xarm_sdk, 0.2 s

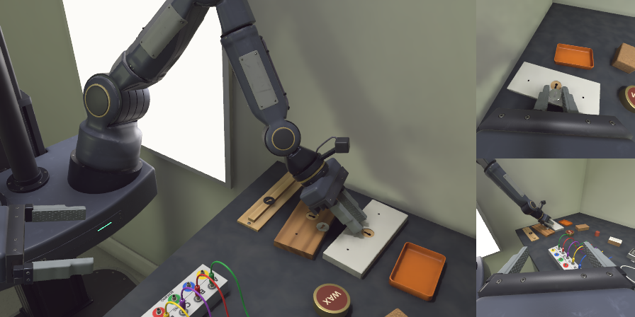R 394 -71 192, 41 88 -24, 91 -41 7, 110. L 570 394 37, 70 25 -66, 33 -94 0, 24. Camera 900 -249 675, -58 57 -58, 70 71 -1
right.set_servo_cartesian([394.2, -71.0, 192.1, 164.0, -75.6, 81.4])
right.set_gripper_position(850)
left.set_servo_cartesian([569.8, 393.8, 37.1, -179.6, -48.4, 19.2])
left.set_gripper_position(189)

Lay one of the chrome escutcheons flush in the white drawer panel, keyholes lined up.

right.set_servo_cartesian([394.2, -71.0, 192.2, 163.7, -75.6, 81.6])
left.set_servo_cartesian([574.2, 394.7, 36.2, -179.6, -48.4, 19.2])
left.set_gripper_position(161)
